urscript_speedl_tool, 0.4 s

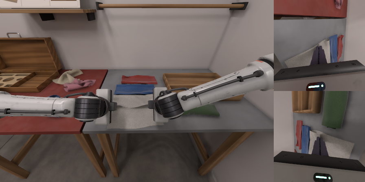R 85 390 406, -3 68 73, 1 73 -68, 2. L -115 391 397, 7 68 73, 0 -73 68, 2. Base. Camera 413, 0 60 80, 100 0 0

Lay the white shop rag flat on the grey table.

speedl(in_tool([0.011, -0.010, -0.003, 0.00, 0.00, 0.00]), a=5) # right
rq_move(221) # right
speedl(in_tool([-0.011, 0.003, -0.007, -0.02, 0.01, 0.01]), a=5) # left
rq_move(239) # left
set_base([0.000, 0.000, 0.000])
